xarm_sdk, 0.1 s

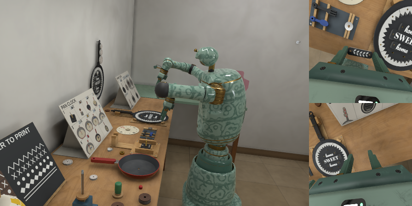R 504 -346 216, 34 -3 -94, -10 -99 0, 44. L 410 58 85, 29 5 -96, 12 -99 -1, 73. Base. Camera 308 1622 631, 10 -96 -28, -99 -13 8
right.set_servo_cartesian([503.7, -346.2, 215.6, -179.9, -19.9, -5.9])
right.set_gripper_position(343)
left.set_servo_cartesian([410.1, 57.6, 84.9, -179.3, -17.1, 6.8])
left.set_gripper_position(565)
base.move(0.0, 0.0, 0.0)

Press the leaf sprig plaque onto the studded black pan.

right.set_servo_cartesian([503.6, -346.1, 215.8, -179.8, -19.9, -6.0])
left.set_servo_cartesian([421.0, 6.1, 84.5, -179.9, -17.5, 5.1])
left.set_gripper_position(530)
base.move(0.0, 0.1, 0.0)
